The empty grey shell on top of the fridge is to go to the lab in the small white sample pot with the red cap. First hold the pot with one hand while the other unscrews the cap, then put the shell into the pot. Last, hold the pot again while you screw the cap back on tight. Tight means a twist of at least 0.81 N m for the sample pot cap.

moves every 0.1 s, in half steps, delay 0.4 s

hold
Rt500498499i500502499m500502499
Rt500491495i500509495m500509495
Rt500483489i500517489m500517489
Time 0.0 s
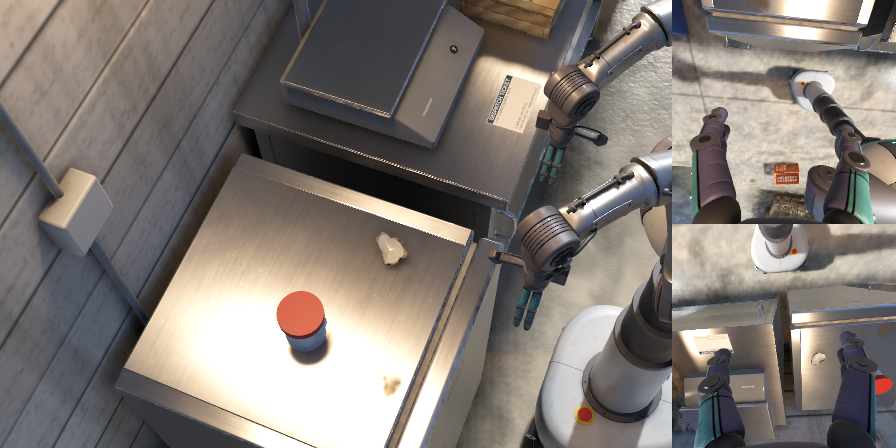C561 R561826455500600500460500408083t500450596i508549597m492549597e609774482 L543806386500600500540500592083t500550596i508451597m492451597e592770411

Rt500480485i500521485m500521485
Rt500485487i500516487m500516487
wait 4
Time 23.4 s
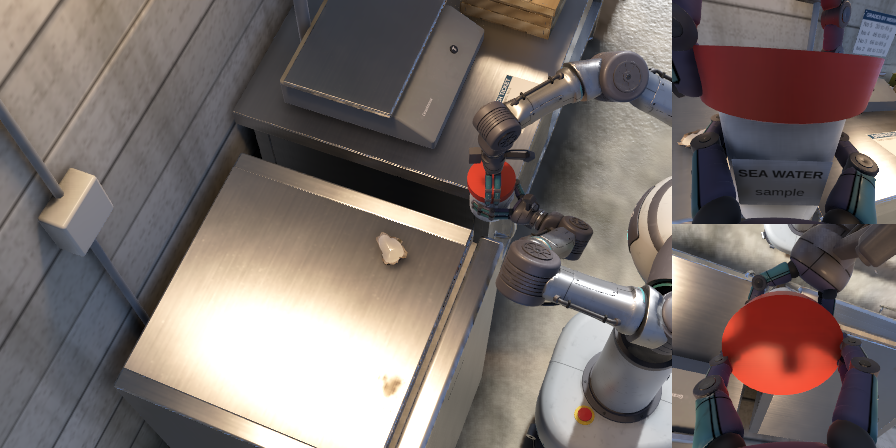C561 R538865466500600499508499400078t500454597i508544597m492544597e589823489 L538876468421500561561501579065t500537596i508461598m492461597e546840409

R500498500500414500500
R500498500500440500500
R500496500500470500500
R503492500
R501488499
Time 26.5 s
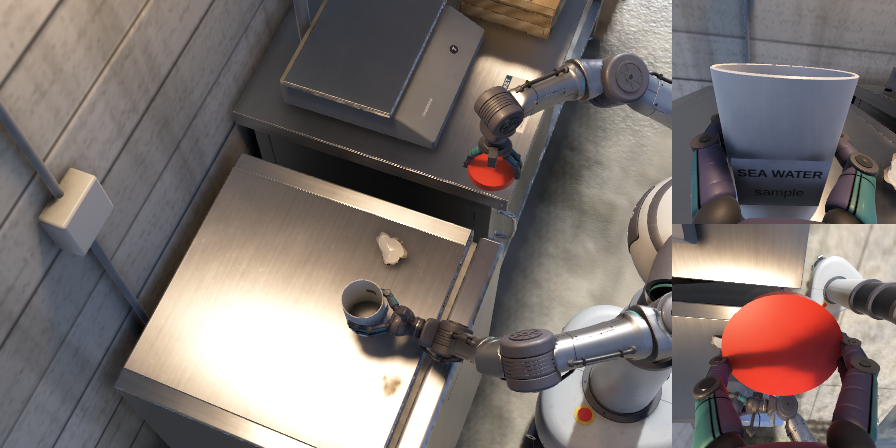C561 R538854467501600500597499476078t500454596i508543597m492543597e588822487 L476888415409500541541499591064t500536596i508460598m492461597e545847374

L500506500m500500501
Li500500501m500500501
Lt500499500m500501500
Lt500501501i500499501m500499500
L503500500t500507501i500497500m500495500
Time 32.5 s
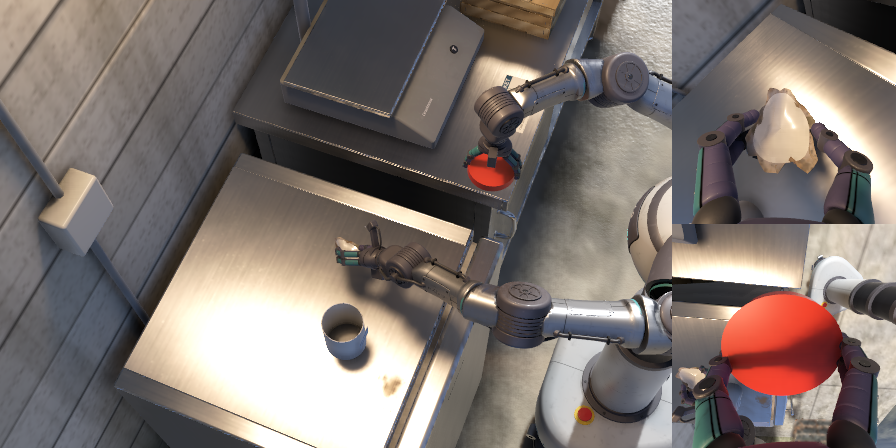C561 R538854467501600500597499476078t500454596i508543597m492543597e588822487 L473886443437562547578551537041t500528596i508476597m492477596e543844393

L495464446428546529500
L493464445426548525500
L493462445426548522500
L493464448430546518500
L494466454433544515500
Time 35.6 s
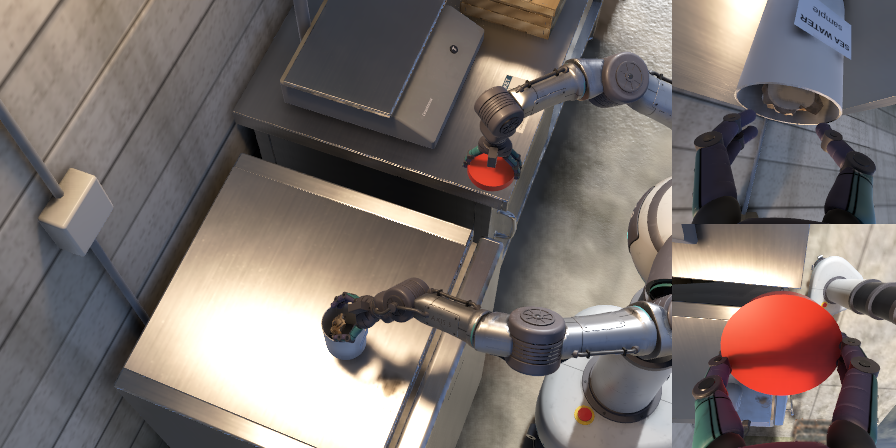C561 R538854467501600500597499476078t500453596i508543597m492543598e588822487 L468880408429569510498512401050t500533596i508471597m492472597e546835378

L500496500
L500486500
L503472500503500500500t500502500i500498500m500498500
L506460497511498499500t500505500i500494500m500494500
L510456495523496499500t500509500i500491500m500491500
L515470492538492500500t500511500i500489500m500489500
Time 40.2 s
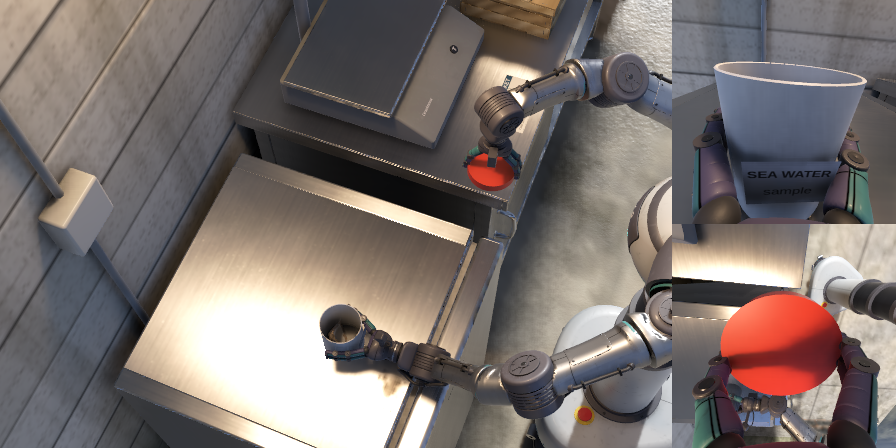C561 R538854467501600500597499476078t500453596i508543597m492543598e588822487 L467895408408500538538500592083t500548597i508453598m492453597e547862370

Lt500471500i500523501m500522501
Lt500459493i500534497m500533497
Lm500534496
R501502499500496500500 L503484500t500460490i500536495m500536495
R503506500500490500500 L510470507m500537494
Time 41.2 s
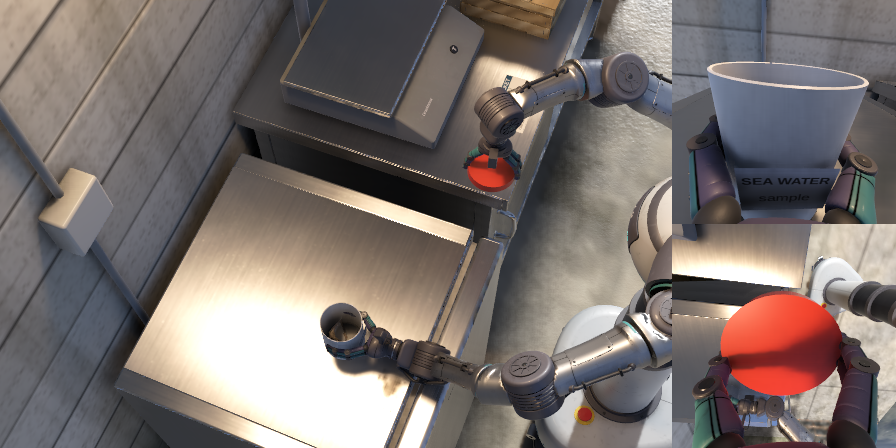C561 R538855466501600500598499479078t500453596i508543597m492543598e588823487 L468892408408500538538500592066t500538596i508461597m492461597e547860369

R501500499500498500500 L594484580500510500500
L594484580500512500500
L595484583500512500500
L595484583500512500500
L593484582500510500500
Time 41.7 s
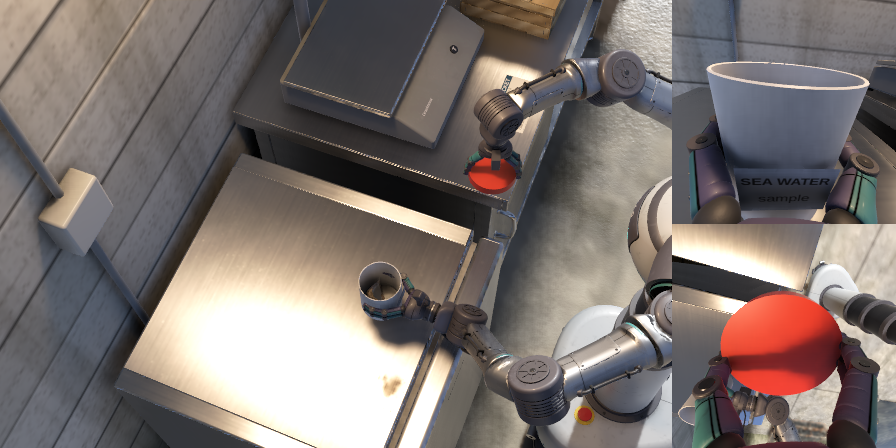C561 R539857467502600498600498493078t500453596i508543597m492543598e588824490 L488884426411500545545500589066t500538596i508461597m492461597e548854365

L593484579501510499500
L593484579501510499500
L589486575500510500500
L580488570500510500500e499512575
L559490551500508500500e504512558
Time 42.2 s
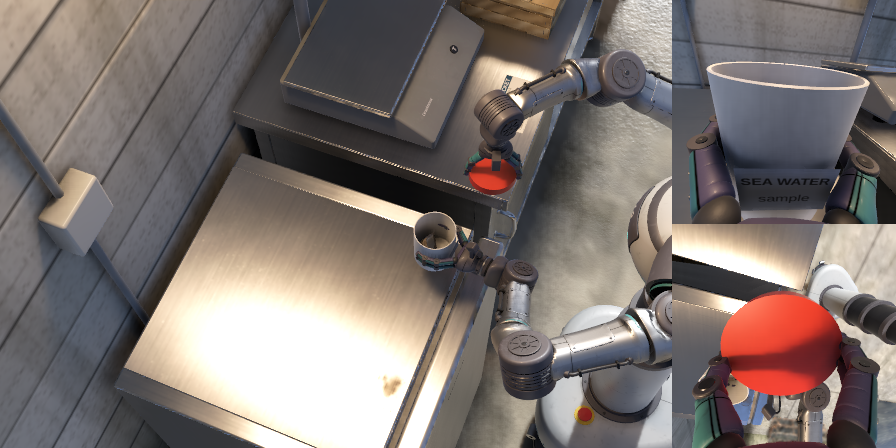C561 R539857466502600498600498493078t500453596i508543597m492543598e588824489 L513880448416500554554500584066t500538596i508461597m492461597e544852377

L537494531e503508535
L518496513501502501500
L506498505
hold
hold
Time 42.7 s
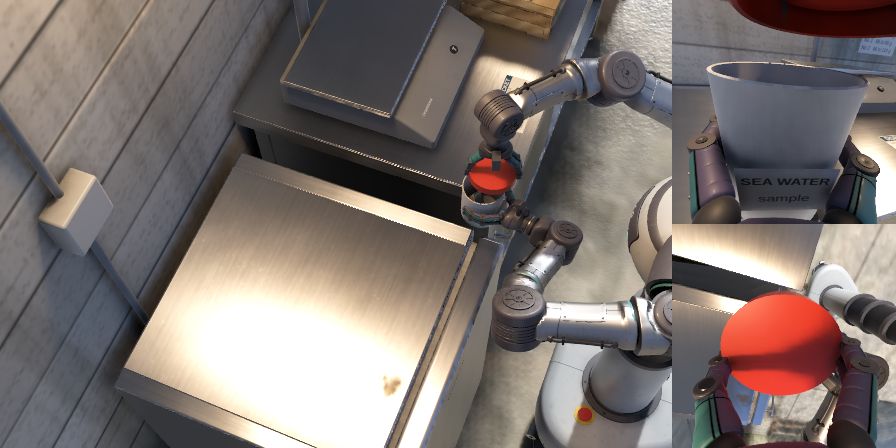C561 R539857466502600498600498493078t500453596i508543597m492543598e588824489 L535877466420501561561500580066t500538596i508461597m492461597e543855396

hold
hold
R500510500501500501500
R500520500503500500500
R500522500
R501522499
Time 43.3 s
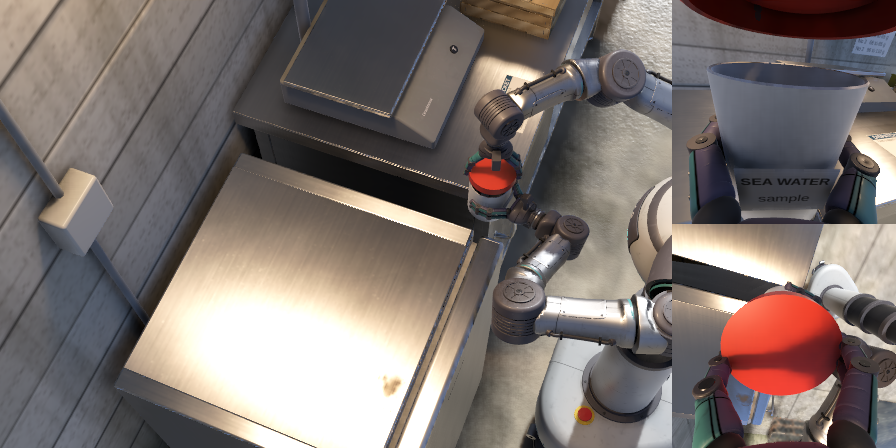C561 R539857466502600498600498493078t500453596i508543597m492543598e588825489 L537877468421500561561500579066t500538596i508461597m492461597e543855399

R500520500
R500518500
R500516500
R503514500t500539500i500466498 L500496500
R503510500
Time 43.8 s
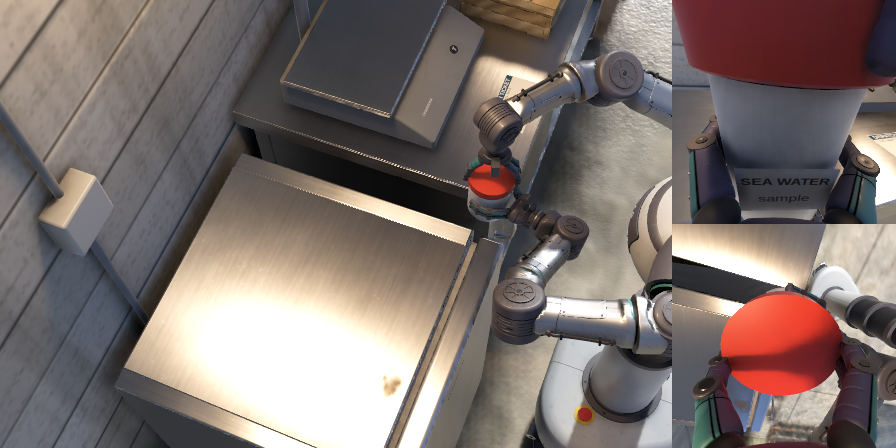C561 R539862466502600499600498493078t500453596i508543597m492543598e588826491 L537877468421500561561500579066t500538596i508461597m492461597e543855399

Rt500540501i500468498m500462496
L499494501499500501500
Rm500464497
hold
R501504499
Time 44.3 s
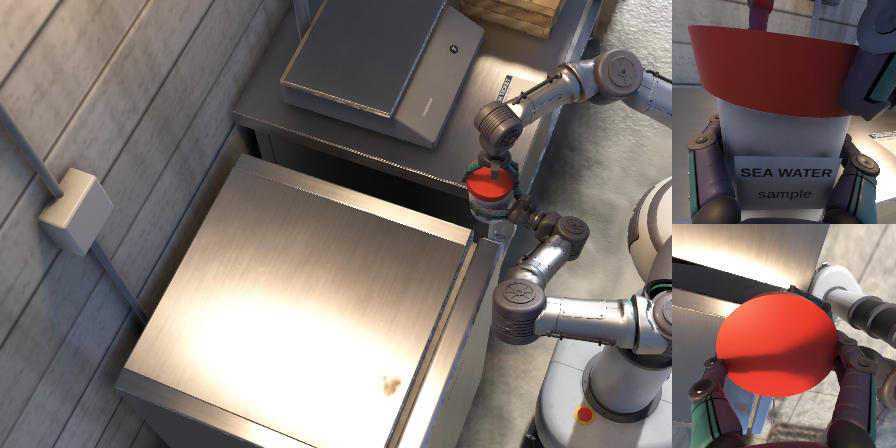C561 R538864467500600499600500493078t500451595i508540598m492540598e588827492 L537877468421500561561499579066t500538596i508461597m492461597e543856399

R501492499
R503480497
R501474499
R501472501
R503482500
R501492499
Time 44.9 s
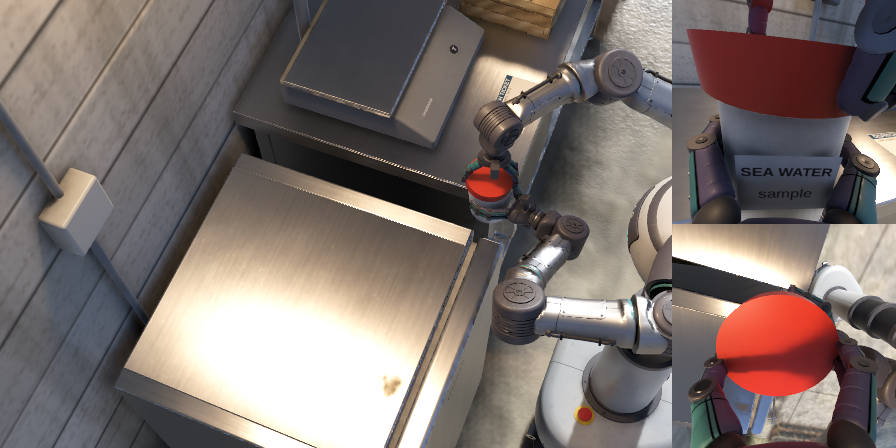C561 R538864467501600499600499493078t500451595i508541598m492541598e588826491 L537877468421500561561499579066t500538596i508461597m492461597e543855399

hold
hold
R501504501499498499500
R501510501496498496500t500542501i500470498
R501516501
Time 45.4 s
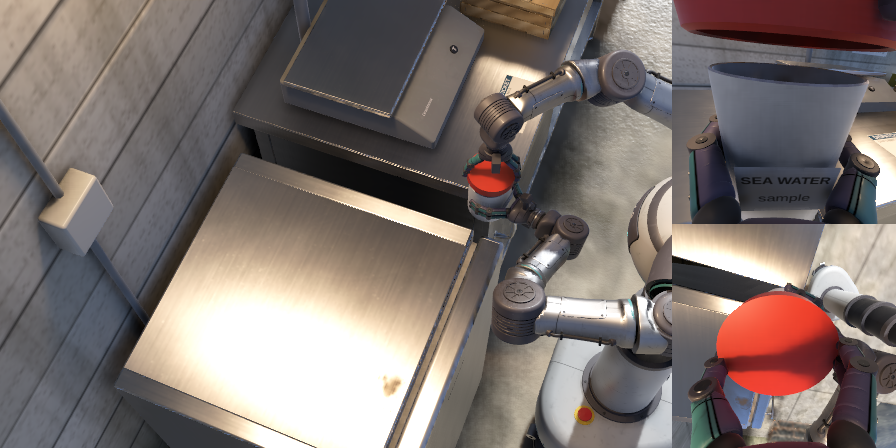C561 R539859466502600499600498493078t500451595i508541598m492540598e588825489 L537876468421500561561500579066t500538596i508461597m492461597e543855399

R501518501
R500518500
R500516500499500499500
R500512500
R501508499500500500500
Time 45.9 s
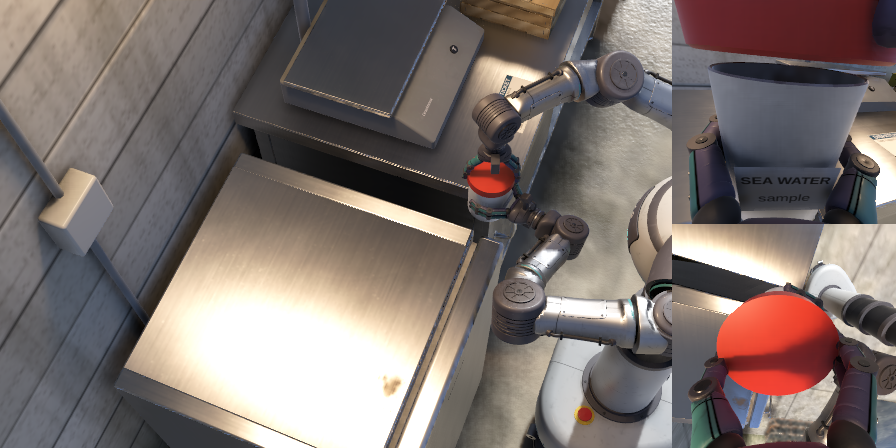C561 R539861467503600497600496494078t500451595i508541598m492541598e588826490 L537876468421500561561500579066t500538596i508461597m492461597e543855399

R501504499
hold
R501500501
hold
hold
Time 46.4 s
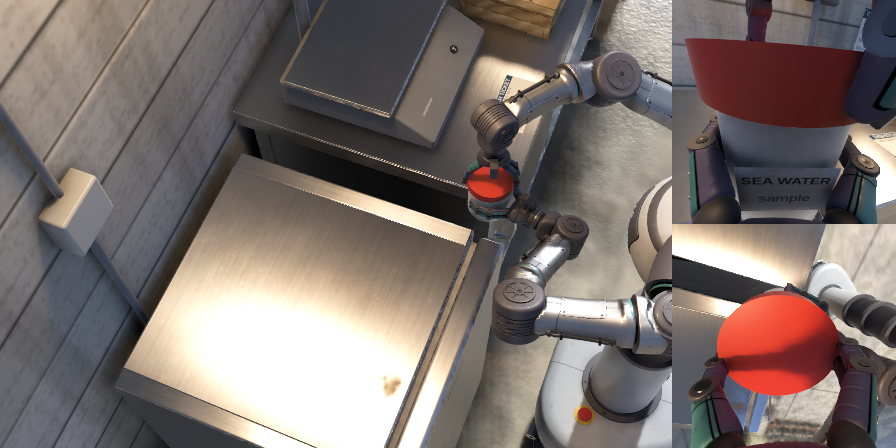C561 R539865466504600497600496494078t500451595i508541598m492541598e587827491 L537876468421500561561500579066t500539596i508461597m492461597e543855399

R500500500500522500500
R500500500500548500500t500543500m500465497
R499500499500576500500e500498503
R497500497500596500500
R497500497500606500500
R499500499501610499500
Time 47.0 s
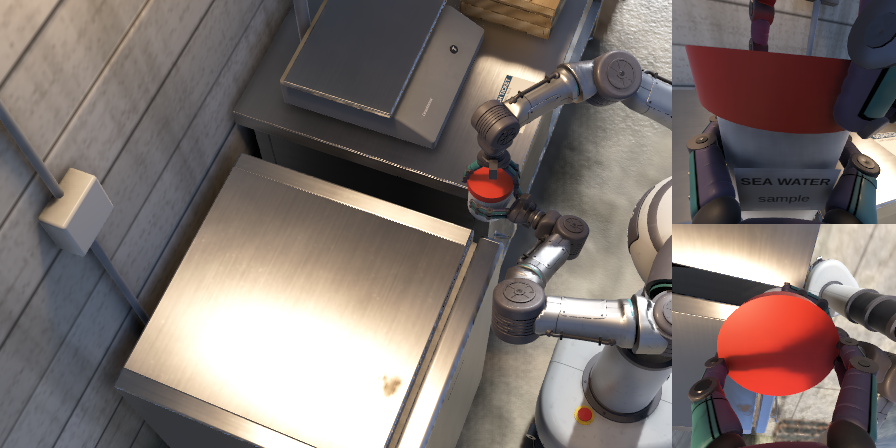C561 R539865466504600497598496483078t500451595i508541598m492541598e587827491 L537876468421500561561500579066t500539596i508461597m492461597e543855399

R499500499500610500500
R497500500500608500500e504490498
R496500502499608499500
R497500503499610499500
R499500501500610500500
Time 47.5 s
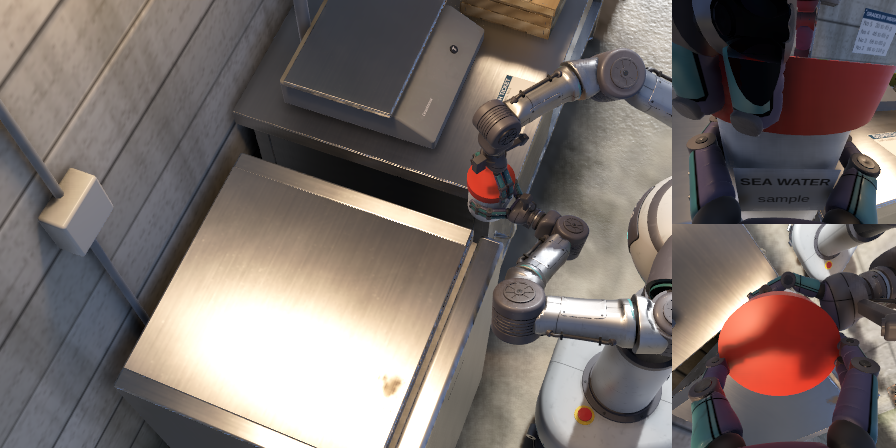C561 R538865466500600496548496412078t500452595i508542597m492542598e588825491 L537876468421500561561500579066t500539596i508461597m492461597e543855399

R499500501500608500500
R499500501500608500500t500543500i500468499m500463497e504490490
R500500503500610500500
R500500503500610500500
R500500503500608500500
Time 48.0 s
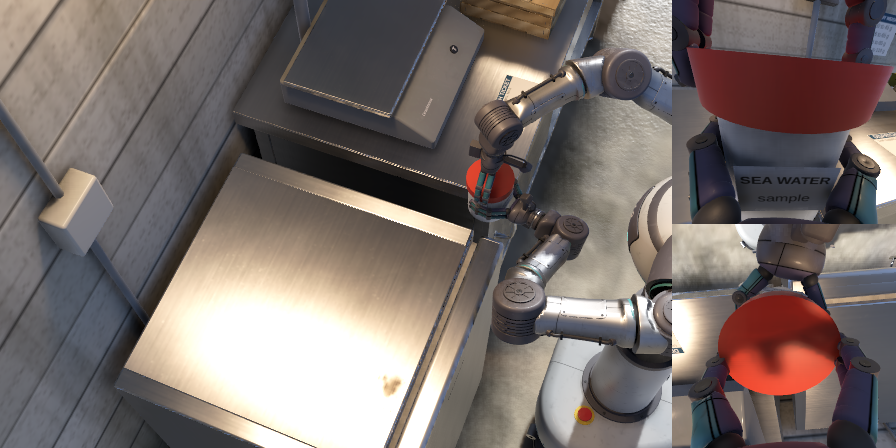C561 R537865467497600497452496412078t500452595i508542597m492542598e590821490 L537876468421500561561500579066t500538596i508461597m492461597e543855399

R500500503500608500500
R502500504500610500500e502494486
R502500504500610500500
R503500503501606501500
R503500503501596501500
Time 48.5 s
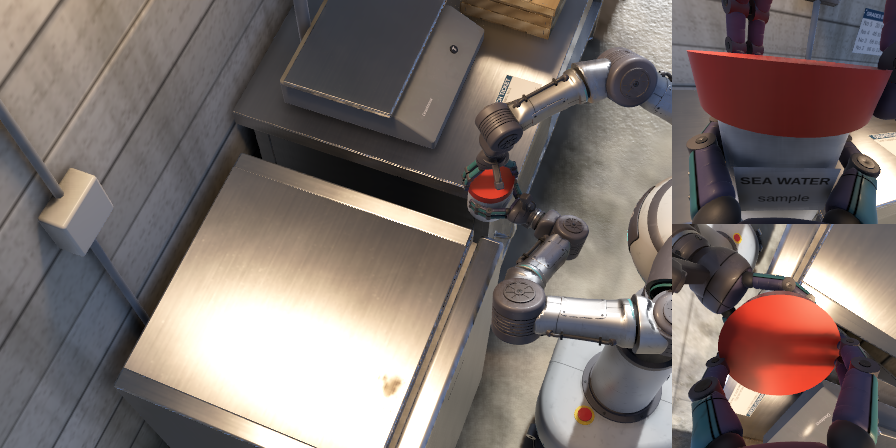C561 R537865467497600502400497493078t500452595i508542598m492541598e591818485 L537876468421500561561500579066t500538596i508461597m492461597e543855399

R503500503501582501500
R501500501500568500500
R501500501500560500500 Lt500459491i500535495m500535495
R501500501501556501500
R503500500501554501500
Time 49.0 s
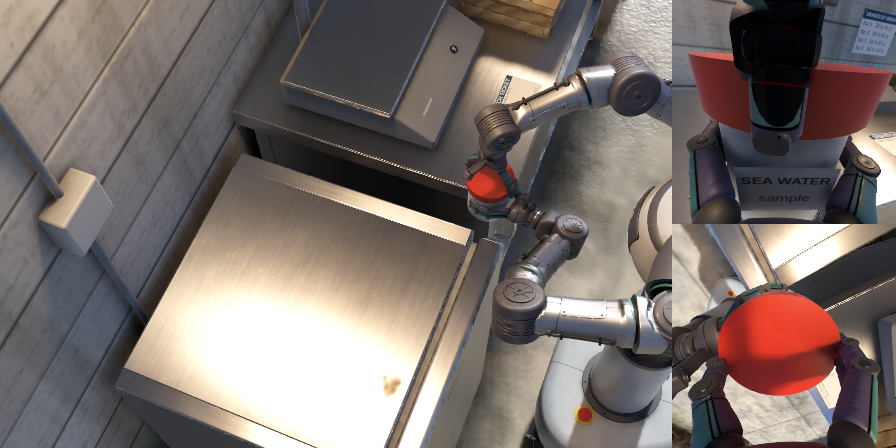C561 R538865468500600504435497576078t500452595i508542598m492541598e591816481 L537876468421500562562500579067t500539596i508461597m492461597e543855399

R503500500500554500500t500544500i500469499m500464498e500500497
R501500501501552499500
R500500500500496500500 L500500500500500500500
hold
hold
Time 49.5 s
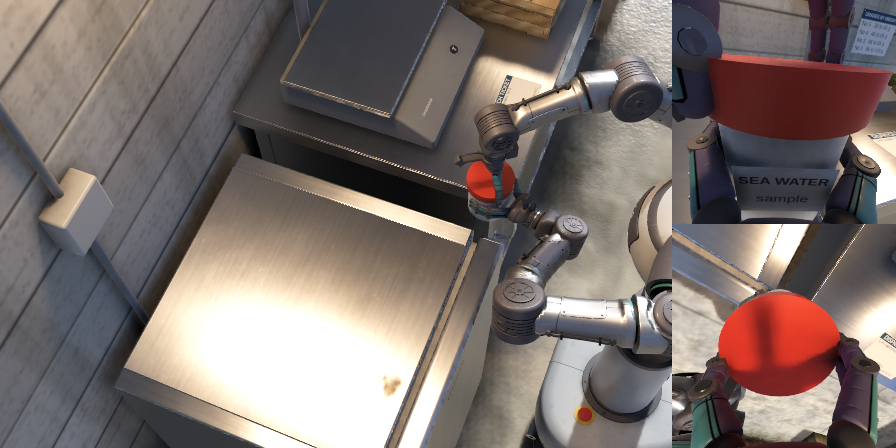C561 R538865468502600503483497599078t500452595i508541598m492541598e592815477 L537876468422500562562500578066t500538596i508461597m492461597e543855399

hold
hold
R500498500500508500500 L500498500
R500498500500518500500 L499498501
R501500499500522500500
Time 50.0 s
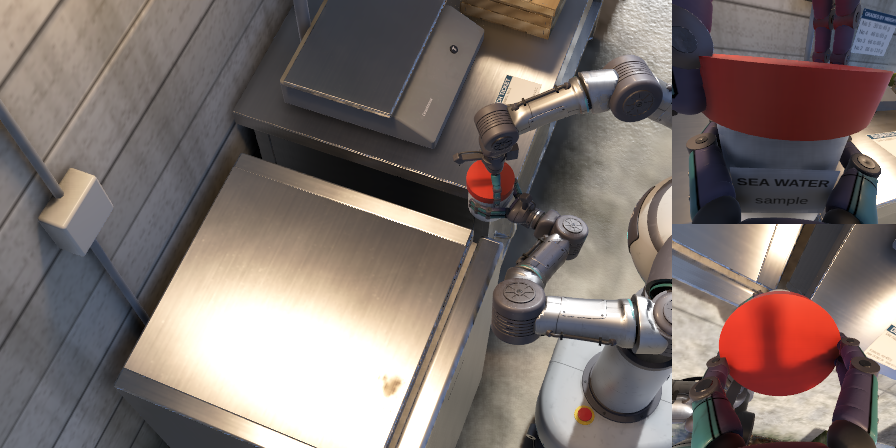C561 R538866468502600503487498599078t500452596i508542597m492542598e592815478 L537876468422500562562500578066t500538596i508461597m492461597e543855398

R503500500501524501500t500544499m500463497 L497500500
R503500500501526501500 L496498502t500462492m500536494
R500500500501528499500 L496498502500494500500
R500500500500524497500
R501500499500518500500i500466498 L499500501
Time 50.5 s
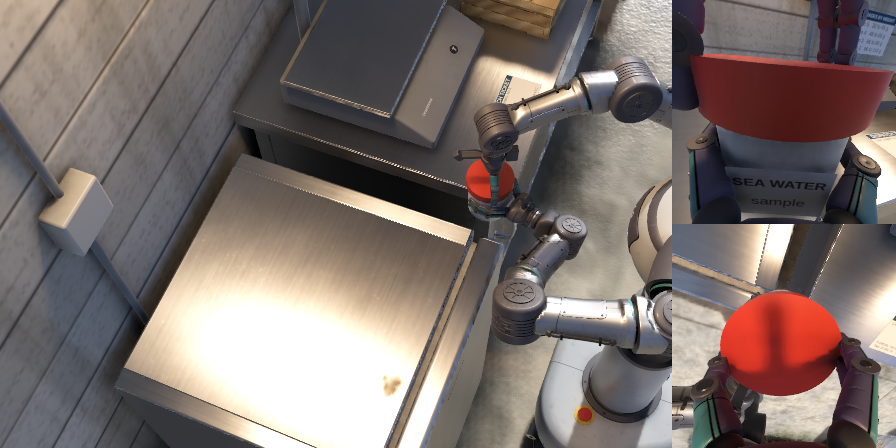C561 R538865468502600502499498600078t500453596i508542597m492542598e592815477 L537876469423500563563500577065t500537595i508461597m492461597e543855398

R501500499500516500500
R500500500500514500500 L499498501499492501500t500460492i500533495m500533495
R500500500500514500500
R500500500500514500500
R500500500500514500500
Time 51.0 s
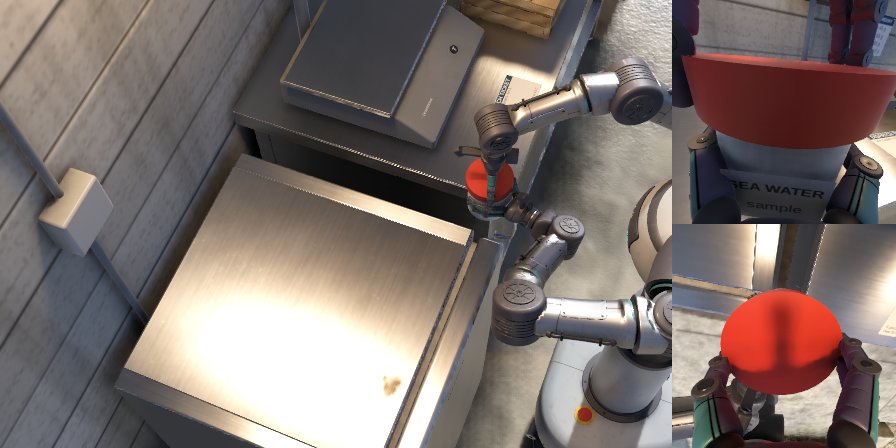C561 R538865468502600503514497599077t500454596i508543597m492542598e592815476 L536876469423500564564499577064t500538595i508463597m492463597e543855398

R500502500500514500500
R500502500501516499500
R500500500501516499500
R500500500500516500500
R500500500500516500500
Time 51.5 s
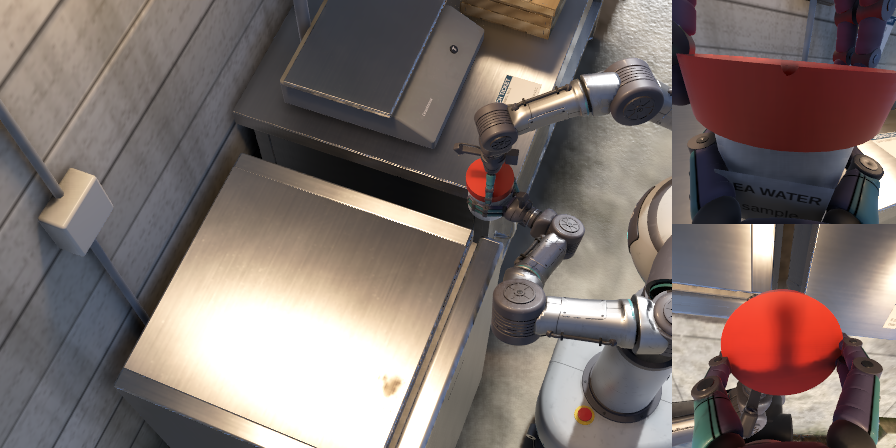C561 R538865468502600502521498598078t500454596i508543597m492542598e592815476 L536876469423500564564500577064t500539595i508463597m492463597e543854398

R500500500500516500500
R500502500500516500500
R500502500500518500500
R500500500501518499500
R500500500501518499500
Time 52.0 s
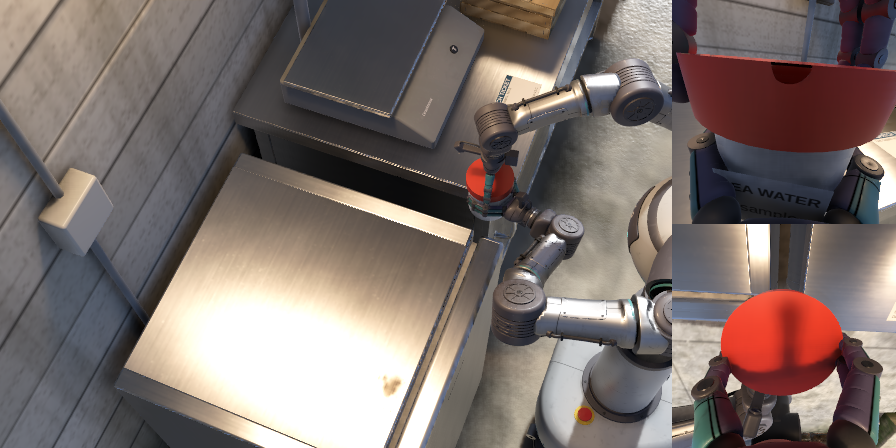C561 R539865468503600502527497596078t500454596i508543597m492542598e592815475 L536876469423500564564500577064t500539595i508464597m492464597e543854398

R500500500500518500500 Lt500458492i500530496m500530496
R500500500501518501500
R500500500501518501500
R500502500500518500500
R500502500500518500500
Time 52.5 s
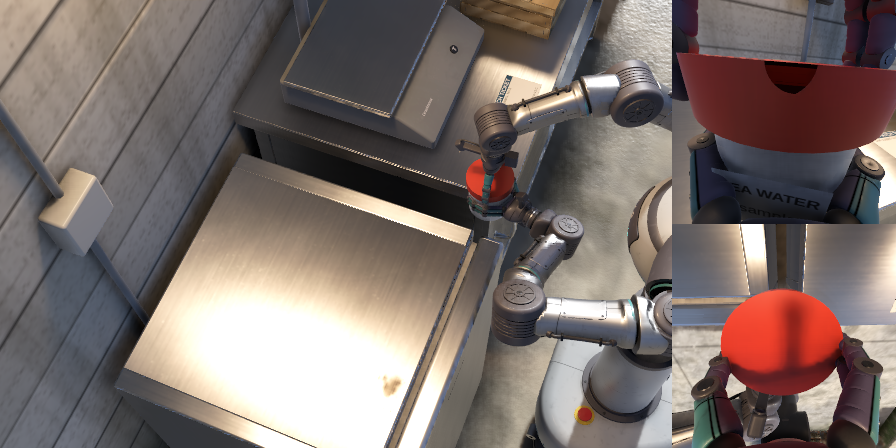C561 R539865467503600502534497594077t500454596i508543597m492542598e592815475 L536876469424501564564500576064t500539595i508464597m492465597e543854398

R499500501501518499500
R499500501501520499500i500464499e496504504
R500500500500526500500
R500502500500532500500
R500502500500534500500
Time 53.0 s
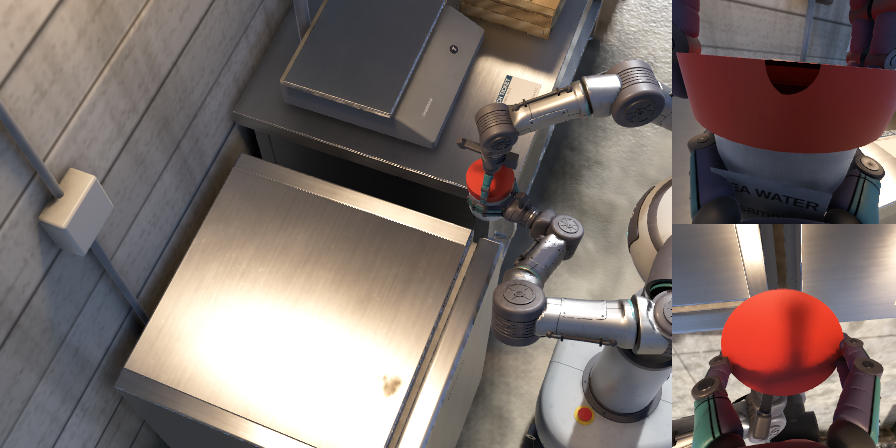C561 R539865467503600502541497591077t500454596i508544597m492542598e592815474 L536876469424501565565500576063t500539595i508464597m492465597e543854398

R500500500500534500500
R500500500500498500500 L500500500500496500500
Li500527496m500527496
hold
hold
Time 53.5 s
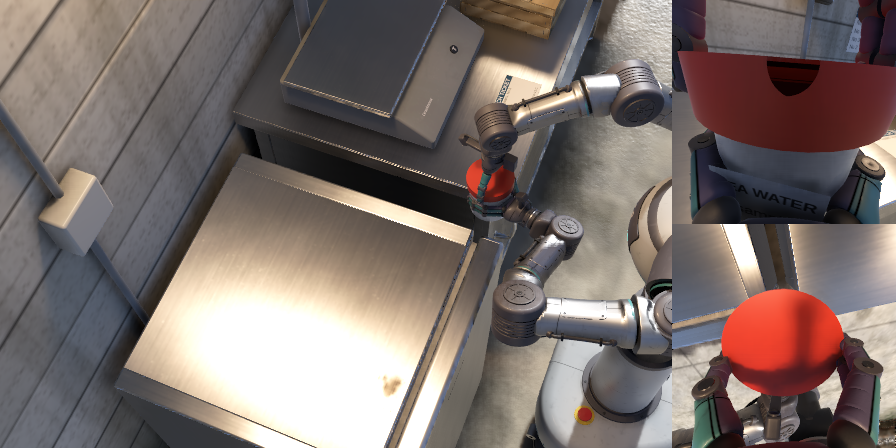C561 R539865467503600501555497584078t500454596i508544597m492543598e592815475 L536876469424501565565500576063t500540594i508465597m492466597e543854397

hold
R500498500500504500500t500532502i500472501m500472501 L501498499
Rt500511503i500490502m500490502
Rt500499500i500501500m500500501
R500500500m500501500
hold
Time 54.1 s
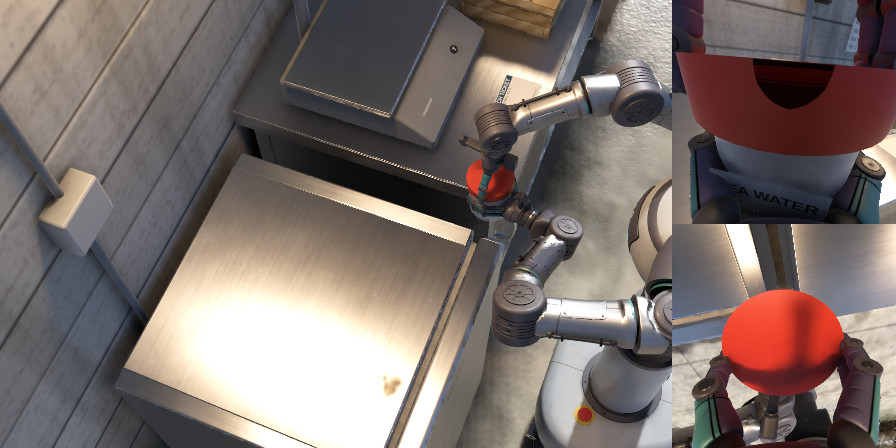C561 R539866467503600501550497586078t500454596i508544597m492543598e592815475 L536877469424501565565499576063t500540595i508465597m492466597e543854397

Rt500501501i500500501m500500501
Rt500499501i500502501m500502501
Rt500497500i500505500m500505499
Ri500504499m500504498
Ri500502499
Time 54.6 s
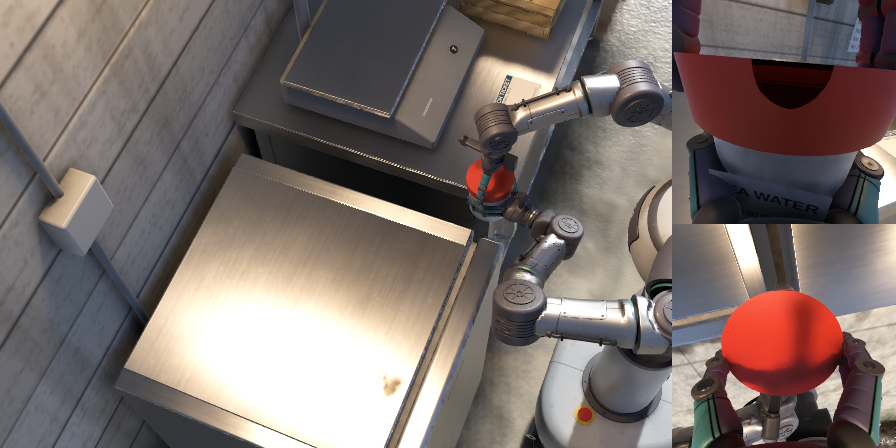C561 R539865467503600501551497586083t500451595i508546596m492545597e592815475 L536876469423501564564500577063t500539595i508464597m492465596e543854398

R501498501t500501500
R501488501t500498498i500503498m500504498
R503472500t500496496i500504497m500505497 L499500499
R509450505t500497497 L490502491
R519434515t500498499 L475504480500496500500
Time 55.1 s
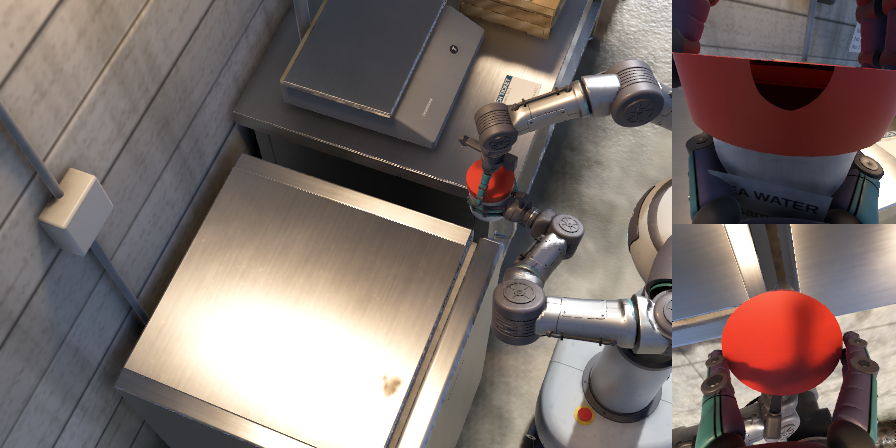C561 R539865467503600501552497586083t500446595i508551596m492550596e592815475 L536877469423501564564500577063t500539595i508464596m492464596e543854398

R535436527 L449506461500492500500
R545446533i500501500 L425510446500486500500
R540462528t500501500 L412514433500484500500
R526476519 L406516428500482500500
R513488509 L402516427499480501500
